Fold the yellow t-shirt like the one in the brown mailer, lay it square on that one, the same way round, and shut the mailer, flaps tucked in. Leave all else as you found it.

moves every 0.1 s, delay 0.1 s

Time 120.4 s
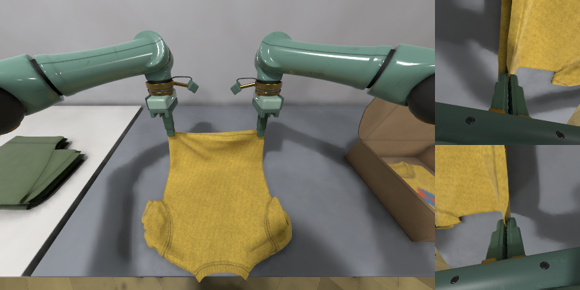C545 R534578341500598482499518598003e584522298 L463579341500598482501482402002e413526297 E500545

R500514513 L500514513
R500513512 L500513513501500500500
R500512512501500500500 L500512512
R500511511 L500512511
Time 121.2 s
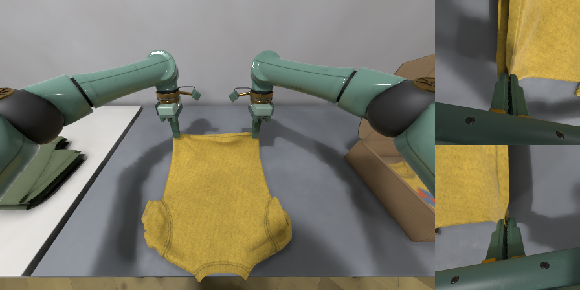C545 R534588352500599484499516599003e576531301 L463590351501599484501484401002e421534300 E500545

R500512511 L500511511501500500500
R500511512501500500500 L500511512
R500511511 L500511511502500500500
R500511511502500499500 L500512511
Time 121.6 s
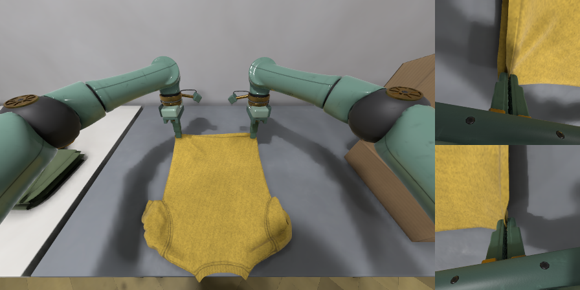C545 R535593357500599485499515599003e571535302 L463595356500599485501485401002e425538302 E500545

R499511511 L500511511
R500510510501500500500 L500510510
R499508508 L500508509
R500507507 L500507508
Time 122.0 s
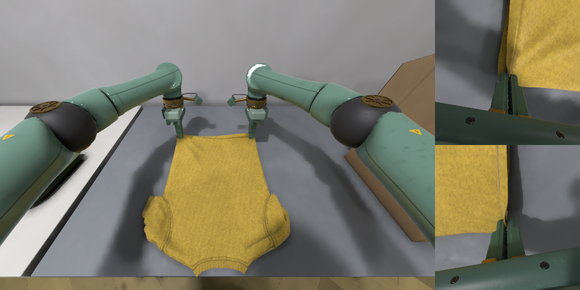C545 R534597361500599486499514599003e564539303 L463599360501599485501485401002e432541302 E500545

R500508507 L500508507
R499508508 L500509507
R499508507 L500508507
hold
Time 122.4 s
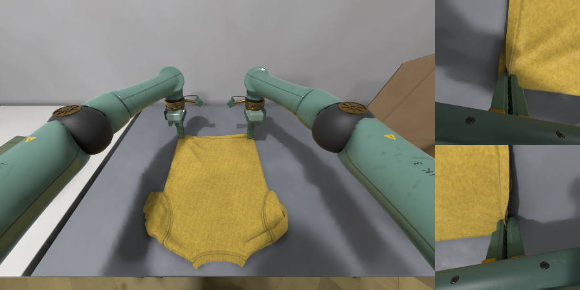C545 R534601364500599486499514599003e555542302 L463603363501599485501485401002e439543303 E500545

hold
hold
hold
L500500500
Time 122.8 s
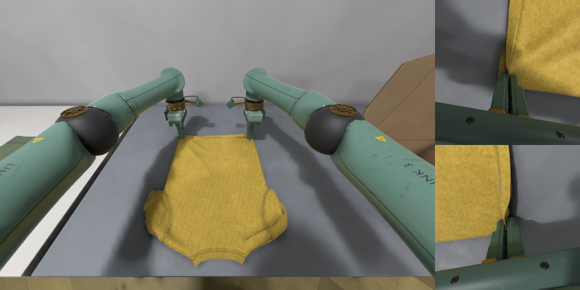C545 R534601364500599486499514599003e555542302 L463603364500599486501486401002e440543303 E500545

R500500500500500500514 L500500500500500500514
Re502500501
R500499499 L500499499
hold
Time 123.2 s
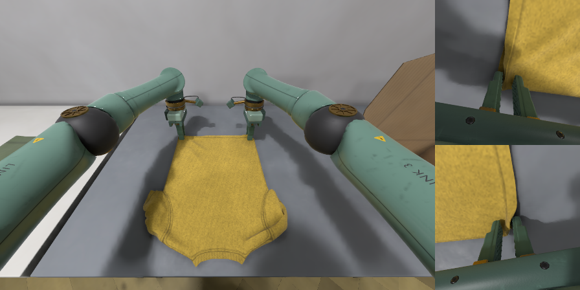C545 R534601364500599486499514599017e555541302 L463602363500599486501486401016e439543303 E500545

hold
hold
hold
hold
R500500499500500500516 L500499499500500500517
